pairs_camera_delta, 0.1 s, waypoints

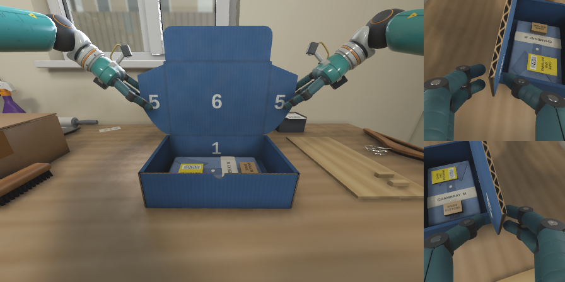R 209 -106 461, -70 57 43, 24 -39 89, 24, tips 0 -21 145, 12 20 147, -12 20 146. L -178 -105 469, 71 59 40, 18 40 -90, 23, tips 0 20 145, 12 -20 146, -12 -20 146. Base. Head 0 22. Camera 1006, 0 -93 -38

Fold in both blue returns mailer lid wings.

R: position x=+0 y=-1 z=+0 rotation rx=-0.8 ry=+0.4 rz=+0.2 grip=-13 thumb thumb_x=+0 thumb_y=+7 thumb_z=+0 index index_x=+0 index_y=-7 index_z=+0 middle middle_x=+0 middle_y=-7 middle_z=+0 | L: position x=-1 y=+0 z=-1 rotation rx=+0.2 ry=-0.5 rz=+0.1 grip=-11 thumb thumb_x=+0 thumb_y=-6 thumb_z=+0 index index_x=+0 index_y=+7 index_z=+0 middle middle_x=+0 middle_y=+7 middle_z=+0 | base forward=+0 left=+0 turn_left=+0.0 | head pan=+0.0 tilt=+0.2
